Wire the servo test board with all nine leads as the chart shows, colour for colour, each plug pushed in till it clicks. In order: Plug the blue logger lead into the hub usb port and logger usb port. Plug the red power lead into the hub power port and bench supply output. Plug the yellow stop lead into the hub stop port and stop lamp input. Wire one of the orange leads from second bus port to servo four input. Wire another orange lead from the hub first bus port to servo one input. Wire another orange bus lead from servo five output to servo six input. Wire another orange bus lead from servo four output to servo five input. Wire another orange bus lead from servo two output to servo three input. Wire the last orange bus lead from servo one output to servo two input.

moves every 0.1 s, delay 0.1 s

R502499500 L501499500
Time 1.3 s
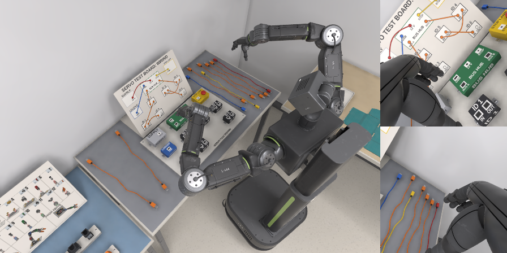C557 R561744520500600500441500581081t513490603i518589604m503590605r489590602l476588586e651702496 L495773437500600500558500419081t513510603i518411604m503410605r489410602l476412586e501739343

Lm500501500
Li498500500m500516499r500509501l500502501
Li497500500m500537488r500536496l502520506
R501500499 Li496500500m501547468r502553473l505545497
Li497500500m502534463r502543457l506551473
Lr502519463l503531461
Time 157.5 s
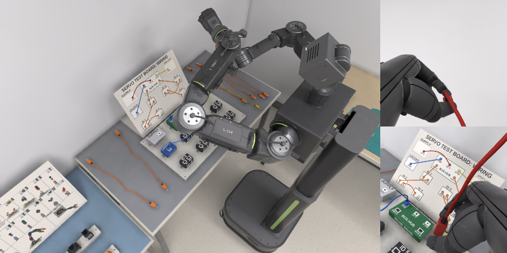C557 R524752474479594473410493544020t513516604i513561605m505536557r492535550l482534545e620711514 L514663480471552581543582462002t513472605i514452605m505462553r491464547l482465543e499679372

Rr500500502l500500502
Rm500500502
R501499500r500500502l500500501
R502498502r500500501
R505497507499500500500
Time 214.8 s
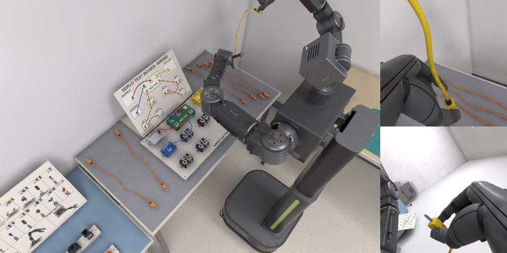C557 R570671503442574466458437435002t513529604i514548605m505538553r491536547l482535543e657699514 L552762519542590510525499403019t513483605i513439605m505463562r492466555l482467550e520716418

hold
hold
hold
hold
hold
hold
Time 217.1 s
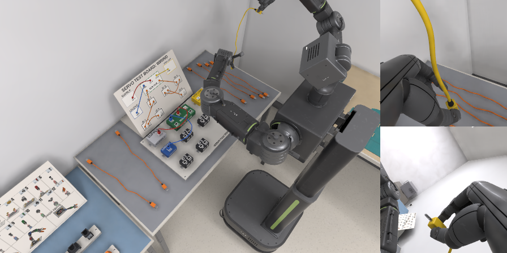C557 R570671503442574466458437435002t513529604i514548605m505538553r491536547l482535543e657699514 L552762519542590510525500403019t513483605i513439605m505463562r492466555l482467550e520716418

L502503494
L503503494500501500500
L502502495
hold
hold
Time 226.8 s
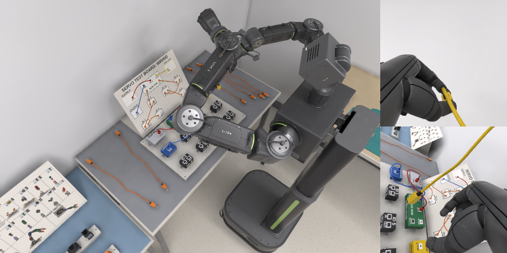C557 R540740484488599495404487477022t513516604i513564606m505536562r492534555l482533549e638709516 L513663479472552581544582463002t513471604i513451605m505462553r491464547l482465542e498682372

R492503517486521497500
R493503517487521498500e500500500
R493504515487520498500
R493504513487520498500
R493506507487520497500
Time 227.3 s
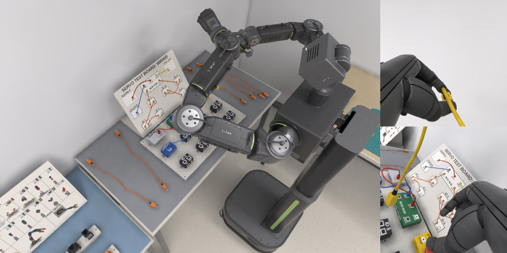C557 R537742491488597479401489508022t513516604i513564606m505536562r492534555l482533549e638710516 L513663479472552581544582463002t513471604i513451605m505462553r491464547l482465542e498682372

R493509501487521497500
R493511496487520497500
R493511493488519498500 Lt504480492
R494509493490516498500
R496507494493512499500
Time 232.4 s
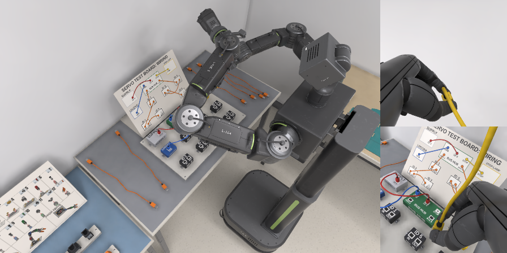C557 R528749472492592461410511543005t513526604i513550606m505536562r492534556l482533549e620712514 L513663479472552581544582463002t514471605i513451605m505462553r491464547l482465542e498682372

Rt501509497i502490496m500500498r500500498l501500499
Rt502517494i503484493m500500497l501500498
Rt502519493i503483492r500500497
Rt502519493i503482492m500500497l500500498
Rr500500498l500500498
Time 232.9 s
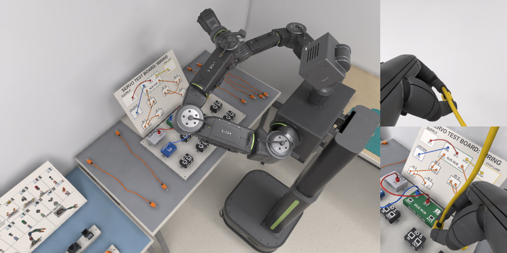C557 R528749472492592461410511543002t513528604i514548605m505536560r492534554l482533548e620712514 L513663479472552581544582463002t514471605i513451605m505462553r491464547l482465542e498682372

Rm500500497r500500498
Rr500500498l500500498
Lt501481493i503520491
Rm500500497r500500498l500501498
R501501500 L499503498
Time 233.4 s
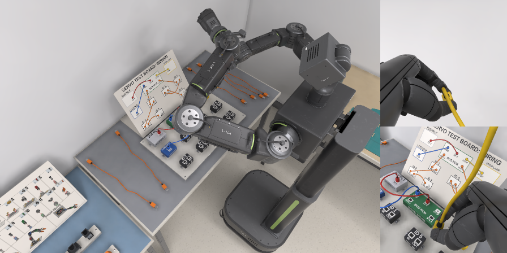C557 R528749472492592461410511543002t513528604i513548605m505537556r492534550l482533545e620712514 L513663479472552581544582463002t513471604i516451606m505462553r491464547l482465542e498682372

R501502501r500501498 L496509496498500498500
R502505504500501500500 L489520492496500496500t506480493i500519491
R502508508501501501500m500501499l500501499 L481532488494500493500t505480492
R503511511501502502500 L474544484492500491500e492520474
R504513513501502502500t503519493m500501499r500501499 L469551481490500489500
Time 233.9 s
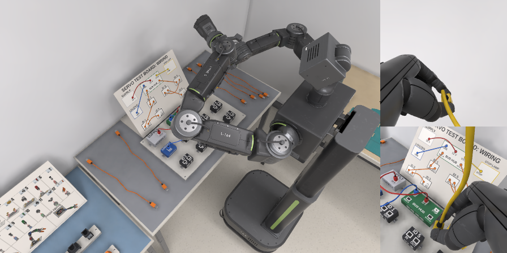C557 R528751474492592461411510544002t513528604i513548605m505537554r492535548l482535543e621713514 L509670476475557578548578459002t509471604i513452605m505462553r491464547l482465542e496684370

R505514514500503502500 L467555480490500489500
R505515514500503502500 L467556480489500488500
R505515514500503503500 L467556480489500488500
R504515515 L467556480489500488500e499518472
R504515515501502503500 L467557480489500488500e500517473
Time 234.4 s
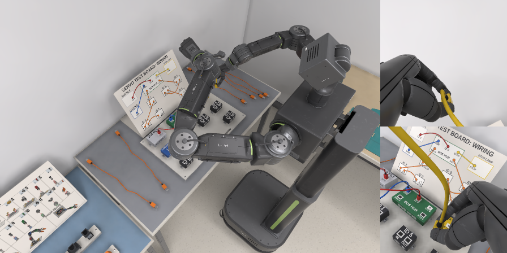C557 R530757479487591462412507547003t513528604i513548605m505538553r492535548l482535543e626717514 L496693469485571569559563449002t509471604i513452605m505462553r491464547l482465542e494694357

R504515514501502502500 L466557480489500488500e501516476
R504516511500502502500 L467557480489500489500e502514480
R503517509500502502500 L468557482489499489500
R502518505e503508499 L473557488489499489500
R501519502 L481557498489499488500
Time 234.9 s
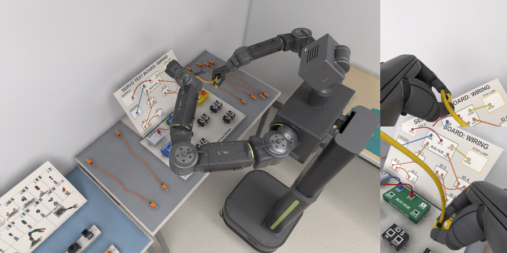C557 R531763484484591462413505549003t513528604i513548605m505538553r492535548l482535543e630720514 L482717461497582557568544441002t509471604i513452605m505462553r491464547l482465542e494701347

R501520499500501501500 L490559510489500488500
R501522498 L500559521490500488500
R500521498 L505560529490500489500
R500521498 L509559533490499489500
R500521497500501501500 L510560533489499489500e501518548
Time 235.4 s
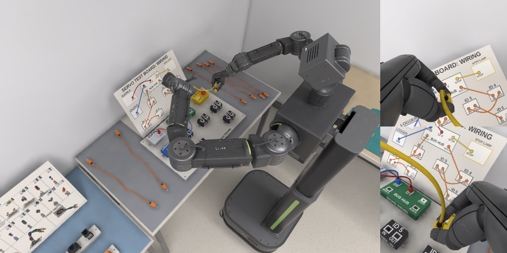C557 R530772484483591463413504550002t513528604i513548605m505538553r492535548l482535543e630724514 L480741467512589545573523436002t509471604i513452605m505462553r491464547l482465542e493706354

R500521497 L511560532490500489500e503517548
R501521497 L511561529491500491500
R501522497 L511564525494500493500
R500521497 L511564521495499495500
R500521497 L512566516
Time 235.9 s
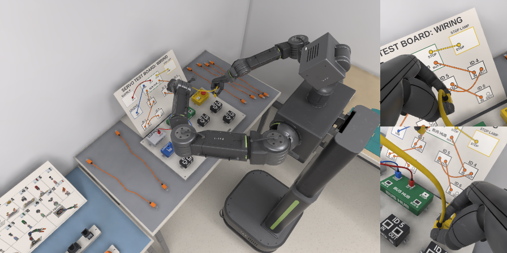C557 R530781484482591463414503551002t513528604i513548605m505538553r492535548l482535543e630728512 L484766479524591533575504434002t509471604i513452605m505462553r491464547l482465542e494714372

R499520497501501501500 L512566513498499498500e513532528
R500520497 L512564512499500499500
R500518498 L510556510499500499500
R500513498t503519493i503483493r500501499 L508543508
R500508498 L505528505
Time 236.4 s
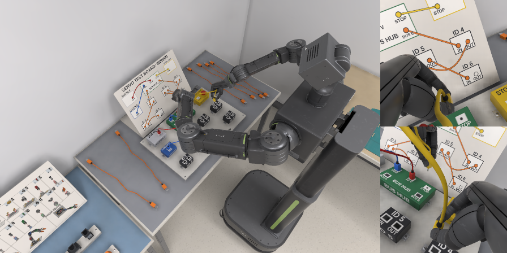C557 R530789483481591463414503551002t513528604i514548605m505538553r492535547l482535543e629733510 L488792484527591530575499434002t509471604i513452605m505462553r491464547l482465542e499727383

L503515502
hold
R501500499t504518493i500481491
L501499499
hold
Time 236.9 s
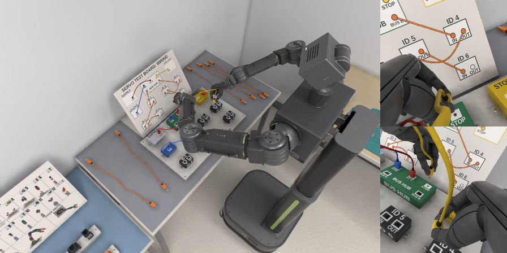C557 R529790483481591464414502551002t512529604i516548606m505538553r492536547l482535543e629735510 L489797485527591530575499434002t509471604i513452605m505462553r491464547l482465542e502731386

hold
Rt504518493i502482492 L501501499
L501504499
L501509499501500499500
L502513500
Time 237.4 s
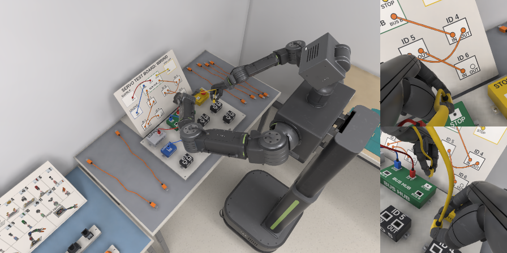C557 R529791483481591464414502551002t513529604i518548606m505538553r492536547l482535543e629735510 L489798485527591530575499434002t509471604i513452605m505462553r491464547l482465542e502732386

Rt505517493i499481491 L502514500502500499500
L502513500
L501510499
Rt503518493i503483493 L501508499
L501507499
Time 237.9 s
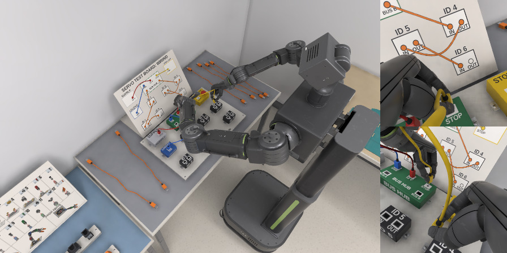C557 R529791483481591464414502551002t517529604i513548605m505538553r492536547l482535543e629735510 L489803486528591532575500434002t509471604i513452605m505462553r491464547l482465542e504735387

L501506499
Rt499517493i503482492 L501507498
L500508498
L500509499
Ri498480491
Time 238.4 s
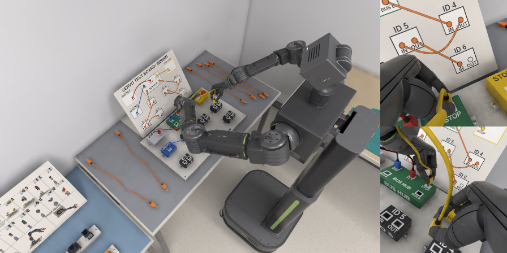C557 R530790483481591464414502551002t515529604i520548606m505538553r492536547l482535543e629735510 L489804486528590532575500434002t510472605i513453605m505462553r491464547l482465542e504736387

hold
Rt505516494i498480490
Rt506517494i500481491 L501502498
hold
hold
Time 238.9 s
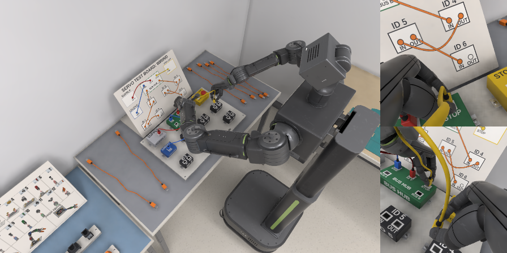C557 R530790483481591464414502551002t515528604i516548605m505538553r492536547l482535543e629735510 L489806486528590532575500434002t511472605i513452605m505462553r491464547l482465542e505737388

Lt503474489i504521490
Lt505466482i506529482
Lt506465481i507531481
Lt506465481
L500504499
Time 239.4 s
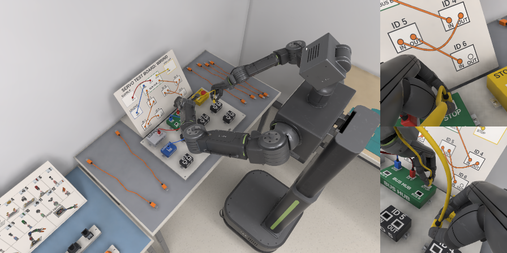C557 R530790483481591464414502551002t516528604i516548606m505538553r492536547l482535543e629735510 L489806486528590532575500434001t511471604i514453605m505462553r491464547l482465542e505737388

L500506499
L500508498
L501510498
L501510498
L500510498
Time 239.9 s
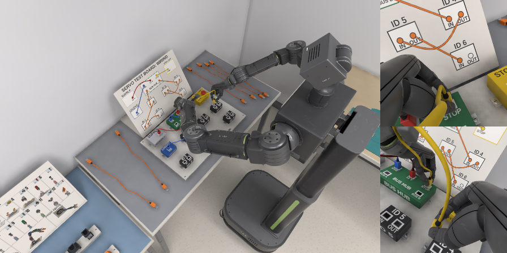C557 R530790483481591464414502551002t516528604i516548606m505538553r492536547l482535543e629735510 L489807486528590532575500434001t511471604i514452605m505462553r491464547l482465542e505737388

L500510498
hold
hold
hold
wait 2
L501505499t506469484i506528483l500500501
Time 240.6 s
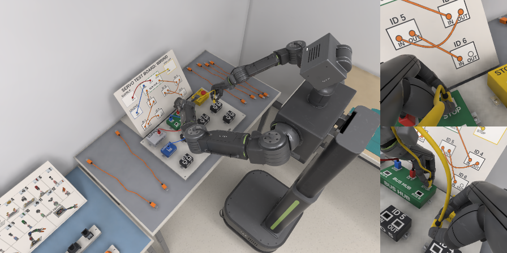C557 R530790483481591464414502551002t516528604i516548606m505538553r492536547l482535543e629735510 L489808486528590532575500434001t511471604i514452605m505462553r491464547l482465542e506738388

L501504499t503484494i502513494m500500502r500500502l501501502
L501502499t502504499i500495499m500500505r501503505l500501504e500498502
L500499498t501511500i499488500m500501506r500502507l500501504e499497501
L499495497t501512501i499487501l500501503e497495498
R500499500 L497489494t501510501i499490501m500500502r500500504l500500501e495493494
R495499504 L495481490t501503500i500497500m500500502l500500501e491489489
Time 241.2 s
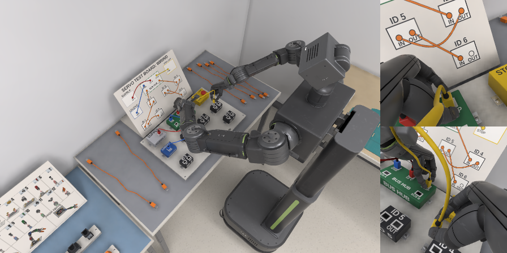C557 R529791483481591463414503551002t516528604i516548606m505538553r492536547l482535543e629735510 L488808485528591532575500434017t512481605i513440605m506463559r491466554l482467547e505737388

R487500510499500500500 L492472486m500500503l501500501e487483484
R474501521 L489461482t500499500i500501500l501500502e483477478
R462502532499500499500 L489453480l501500502e482472474
R455503538499500499500 L493451481e484472475
R454505540499501499500 L497455484
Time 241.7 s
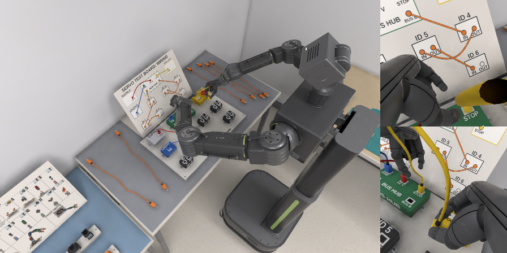C557 R521791490482591462414504551002t516528604i516548606m505538553r492536547l482535543e623733509 L484795480527591532576500435019t513482605i513439605m506463562r492466556l482467550e500730381

R462508534 L501468489
R473510525 L502480493
R485509514 L503491497
R493507507
hold
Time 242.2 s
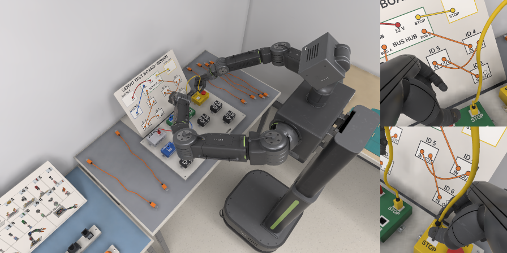C557 R508795501482590461414506551002t516528604i516548606m505538553r492536547l482535543e609733505 L484785476528591532575500434019t513482605i513439605m506463562r492466556l483467550e496724374

hold
R501500499
hold
hold
hold
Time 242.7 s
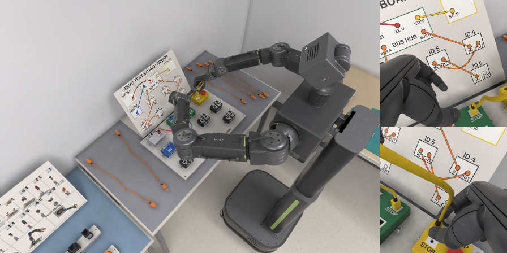C557 R507796502482590461415505552002t516528604i516548606m505538553r492536547l482535543e608733504 L484784476528591532575500434019t513482605i513439605m506463562r492466556l483467550e496724374

hold
L502499500
hold
hold
hold
R502501499
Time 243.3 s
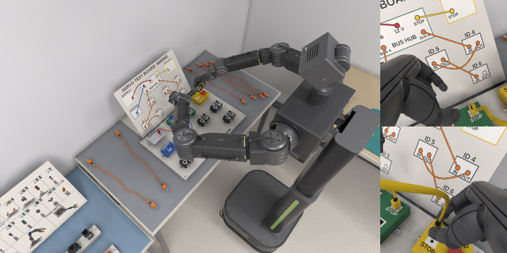C557 R508796502482591462415505552002t516528604i516548606m505538553r492536547l482535543e608733504 L484784476528591532575500434019t513482605i513439605m506463562r492466556l483467550e496724374

R502504499501500500500
R503508499502499500500
R503512498503499499500e495502497
R503513499503499499500
R502512499503500499500
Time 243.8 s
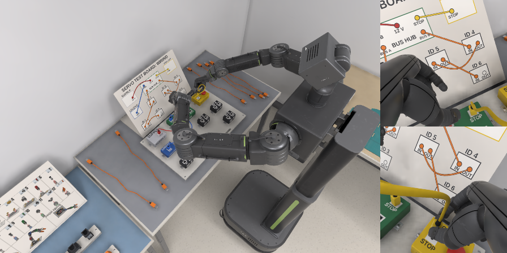C557 R508799502483591463414504551002t516528604i516548606m505538553r492536547l482535543e608734504 L485784477528591532575500434019t513482605i513439605m506463562r492466556l483467550e496724374

R501509499
R502508499
R502506499
R502506499
R502507499
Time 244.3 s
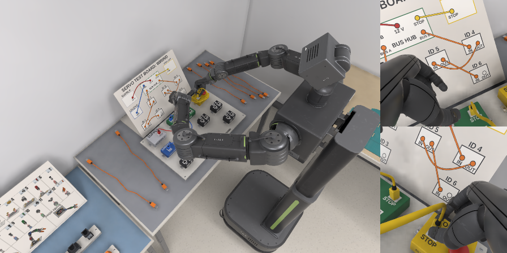C557 R508802502483592465414504551002t517528604i516548605m505538553r492536547l482535543e607735503 L485784476528591532575500434019t513482605i513439605m506463562r492466556l483467550e496724374

R501508499
R501509500
hold
R502504499
hold
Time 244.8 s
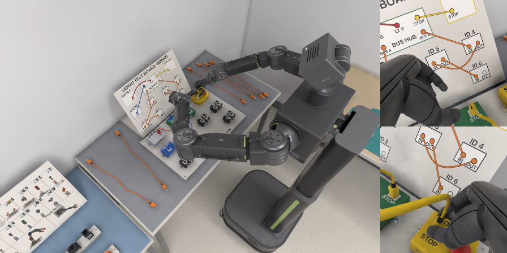C557 R508804502483592465414504551002t519528604i517547605m505538553r492536547l482535543e606736502 L484784476528591532575500434019t513482605i513439605m506463562r492466556l483467550e496724374

R502504499
hold
hold
R502504499
Rt498518493
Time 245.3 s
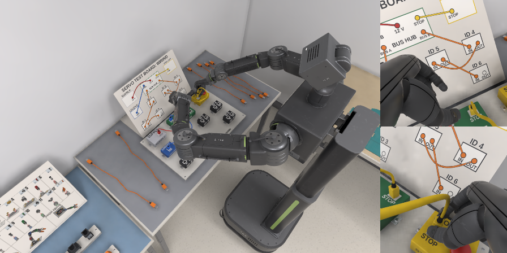C557 R508804502483592465414504551002t519528604i517547605m505538553r492536547l482535543e606736502 L485784476528591532575500434019t513482605i513439605m506463562r492466556l483467550e496724374

Rt499527488i502474486
Rt501531484i504470481
Rt501532484
R502505499
R502505499t498530484
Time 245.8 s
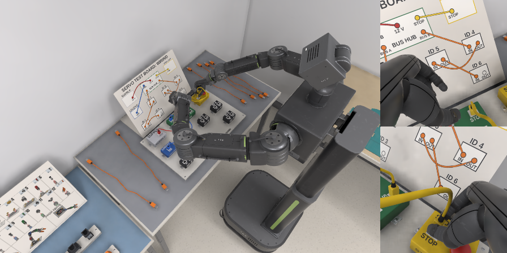C557 R508804502483592465414504551000t521530603i513547605m505538553r492536547l482535543e606736502 L484784476528591532575500434019t513482605i513439605m506463562r492466556l483467550e496724374

R503506498
R503508498t494528485i507469481
R503510498
R503511499t493526486
R503511499
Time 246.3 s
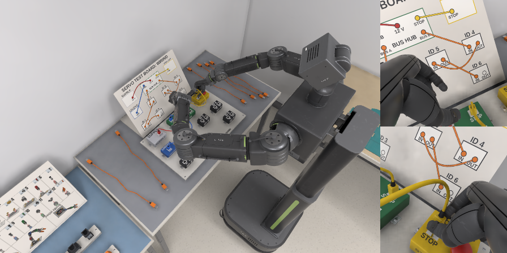C557 R508805502483592465414503551000t523533602i513549605m505538553r492536547l482535543e606737502 L485784476528591532575500434019t513482605i513439605m506463562r492466556l483467550e496724374

R502507499t490524488i507468480
hold
R502501499
Rt489525487i507467479
hold
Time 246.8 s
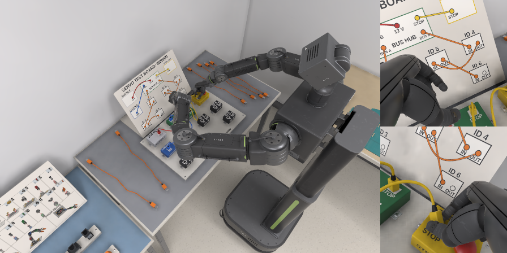C557 R508808502483592465414504551000t523532603i513548605m505538553r492536547l482535543e605738501 L484784476528591532575500434019t513482605i513439605m506463562r492466556l483467550e496724374

Rt489526486
hold
hold
Rt490528485i507467478
hold
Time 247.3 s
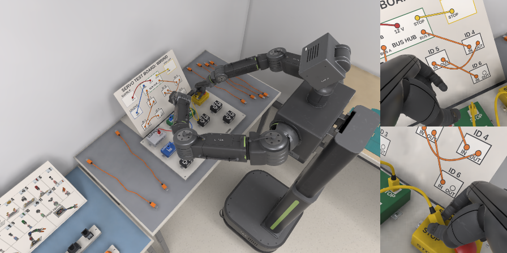C557 R508808502483592465414504551000t520531603i513548605m505538553r492536547l482535543e606738501 L484784476528591532575500434019t513482605i513439605m506463562r492466556l483467550e496724374

hold
Rt490528485
hold
R501501500
Rt504528486i506467478
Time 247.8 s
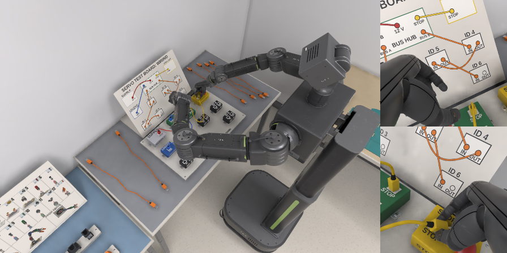C557 R508808502483592465414504551000t502531602i515545604m505538553r492536547l482535543e606738501 L484784476528591532575500434019t513482605i513439605m506463562r492466556l483467550e496724374

R502503500t518526488i504479486
R501502499t512510496i499503505
R502503499t508507497i498507508
Rt504480511i495527517m500497510r500497509l501498507
R501501499i496522514
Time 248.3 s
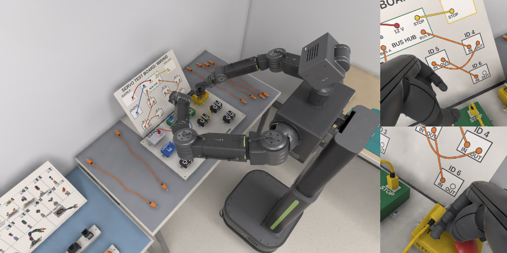C557 R508809502483592465414504551000t510551594i518521592m505539554r492536547l482535543e605739500 L484784477528591532575500434019t513482605i513439605m506463562r492466556l483467550e496724374

hold
R501499499500500500500t503487506
Rt503488505
Rt503490505
Rt503493504i499508503
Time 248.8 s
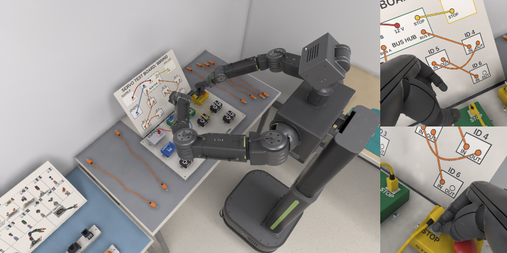C557 R508808502483592465414503551000t508544600i516534602m505536562r492533556l483533550e605738500 L484784476528591532575500434019t513482605i513439605m506463562r492466556l483467550e496724374

Rt505501499i501496498m500500499r500501499l500500499
Rt506511494i504487492m500500498r500500498
R504496502t505505497i503493495l500500498
R505487505t503490504i500512503m500499500r499500500l500499500
R508473510t503475506i498529506m500500501r500500501l500500501
R511461515t503473506i498532506
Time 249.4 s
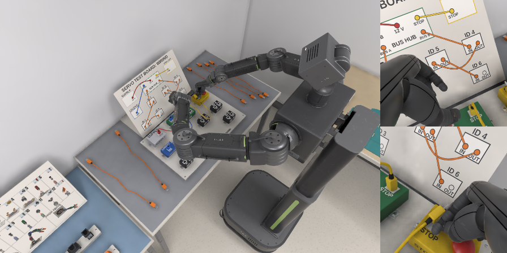C557 R509807503483592465414504551000t507544600i517530598m505537561r492533554l482533548e606738501 L484784477528591532575500434019t513482605i513439605m506463562r492466556l483467550e496724374

R511460515i499525504m500500501l500500501
R509468512i499510501
R506480507t501497499
hold
Ri499500500
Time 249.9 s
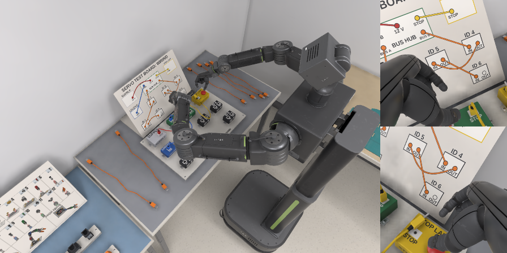C557 R512795509483592465414503552019t511518606i514561605m505536562r492533555l482533550e612732507 L485784476528591532575500434019t513482605i513439605m506463562r492466556l483467550e496724374

Rt501500500 L501499499
hold
Rt501501500i499499501
L501501500
L500507502
Rt501500500 L499516504
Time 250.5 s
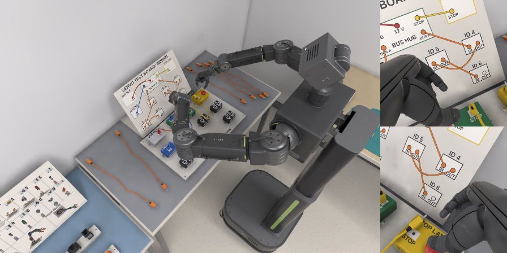C557 R512794509483592465414504551018t512518605i513561606m505536562r492533555l482533550e612731507 L484784477528591532575500434019t513482605i513439605m506463562r492466556l483467550e496724374

L499529506
L499536506
L499535505
L500527502
L500516501
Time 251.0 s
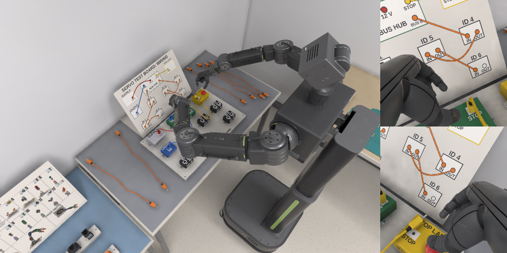C557 R512794509483592465414504551018t513518605i513560606m505536562r492533555l482533550e612731507 L484795479528590532575499434019t513482605i513439605m506463562r492466556l483467550e499730379

hold
L501502499
hold
hold
L503501501500502500500
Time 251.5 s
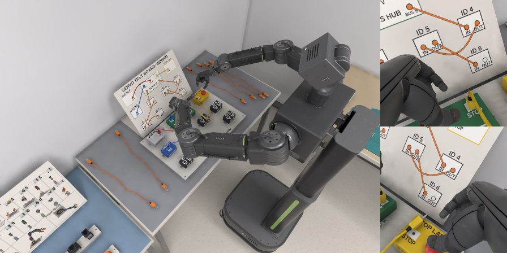C557 R512794509483592465414504551018t513518605i513560606m505536562r492533555l482533550e612731507 L483799479528591532575500434019t513482605i513439605m506463562r492466556l483467550e500732380

L504504503500505500500
L507508507500509501500
L509511509500511501500e506498519
L510512510500511501500
L509512510500509500500
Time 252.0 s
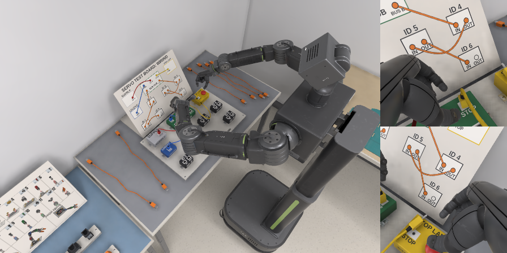C557 R512794509483592465414504551018t513518605i513560606m505536562r492533555l482533550e612731507 L486802482531591529569500427019t513482605i513439605m506463562r492466556l483467550e501732383

L508510508500506500500
L508509507
L506506504
L505504503
hold
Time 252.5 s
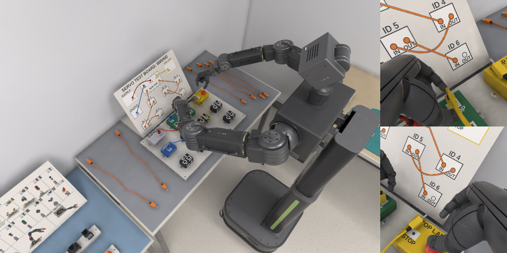C557 R512794509483592465414504551018t513518605i513560606m505536562r492533555l482533550e612731507 L488807485533591526563500423019t513482605i513439605m506463562r492466556l483467550e504734389

hold
hold
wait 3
L502498498
hold
hold
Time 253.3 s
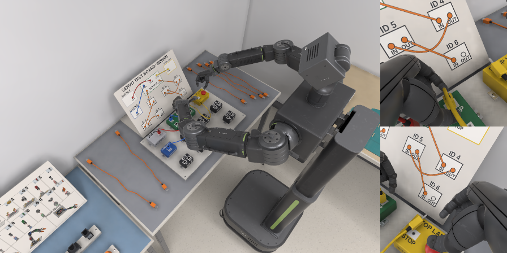C557 R512794509483592465414504551018t513518605i513560606m505536562r492533555l482533550e612731507 L488807485533591527564500423019t513482605i513439605m506463562r492466556l483467550e505734390

hold
Lt500497500i500502500
Lt500495500i500505500
hold
Lt499495500i500505500
Lt499496500i500505500
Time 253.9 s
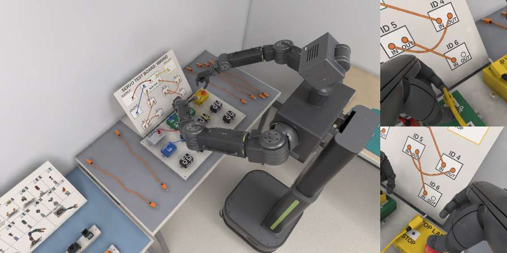C557 R512794509483592465414504551018t513518605i513560606m505536562r492533555l482533550e612731507 L488807485533591527564500423012t513478605i513443605m506463562r492466556l483467550e504734390

Lt499496500i500505500
Lt500495500i500505500
Lt500495500i500505500
Lt500497500i500505500
Lt501496499i501504499
